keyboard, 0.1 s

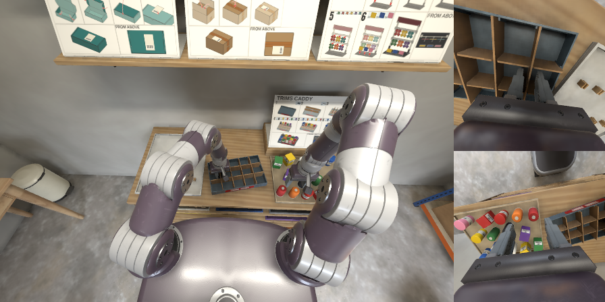R 297 712 319, 0 100 0, -100 0 3, 61. L -37 881 446, -1 100 2, -98 -1 -18, 26. Base. Camera 1755, 0 82 57, 100 0 0

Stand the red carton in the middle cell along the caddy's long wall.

R> d14 f7 w1 q1 x7 L> r12
